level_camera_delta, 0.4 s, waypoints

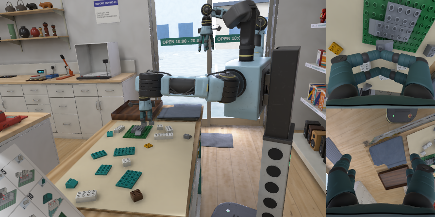R 264 92 1426, 0 100 0, -53 0 -85, 112, tips 19 -66 131, 19 66 131, -19 66 131, -19 -66 131. L -110 442 1103, 2 100 -3, 2 3 100, 0, tips 19 6 109, 19 -7 109, -19 -6 108, -19 5 107. Base. Camera 518, -2 31 95, 100 6 0

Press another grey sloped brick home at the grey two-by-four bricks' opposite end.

R501500500500500500500 L485512568502520500500t500495497i500508493m500505496r500495496
